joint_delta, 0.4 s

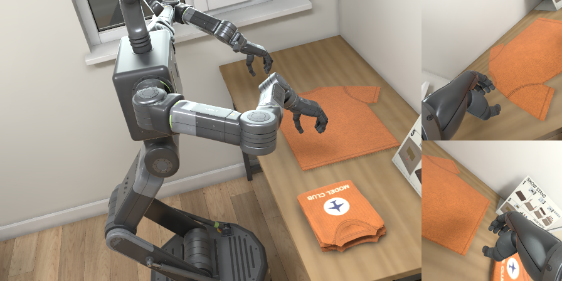R joints 87 35 -100 113 -135 72 -98, 474 -80 177, 0 0 -100, 100 10 0, 40, tips 15 19 124, 21 73 125, 4 74 125, -12 74 122, -28 78 109. L joints 36 88 -51 134 44 -60 64, 365 342 182, 0 0 -100, -100 -9 0, 38, tips 15 -21 124, 21 -74 125, 4 -75 125, -12 -75 122, -27 -78 109. Torso joints 330. Base. Camera 260 -1409 1174, -7 80 -59, 98 -5 -19

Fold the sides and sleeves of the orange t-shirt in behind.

R432481465473411462531492t500503500i500499500m500498500r500500500l500497500 L396415476520320455606501t500502500i500500500m500501500r500500500l500501500
